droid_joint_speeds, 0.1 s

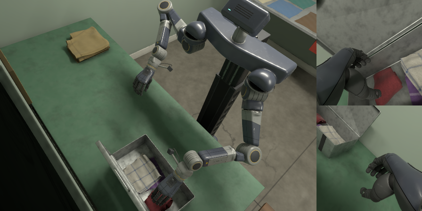R joints 97 92 -114 135 32 -29 55, 388 -243 1013, 24 9 -97, 93 26 26, 39, tips 15 20 124, 21 74 125, 4 74 126, -13 74 122, -27 77 109. L joints 45 52 -70 78 27 -56 30, 649 246 936, 18 0 -98, -98 -3 -18, 75, tips 15 -2 124, 21 -92 125, 4 -92 125, -13 -92 122, -27 -92 108. Torso joints 635. Base. Camera 934 405 2041, -43 -41 -80, -77 63 10

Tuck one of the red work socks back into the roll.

[0.00, 0.01, 0.00, 0.00, 0.01, 0.00, 0.00, 0.60, 0.000, 0.000, 0.000, 0.000, 0.000, 0.000, 0.000, 0.000, 0.000, 0.000, 0.000, 0.000, 0.000, 0.000, 0.000, -0.04, 0.03, -0.02, -0.06, -0.02, -0.05, 0.06, 0.22, 0.000, 0.000, 0.000, 0.000, 0.000, 0.000, 0.000, 0.000, 0.000, 0.000, 0.000, 0.000, 0.000, 0.000, 0.000, -0.001, 0.000, 0.000, 0.00]
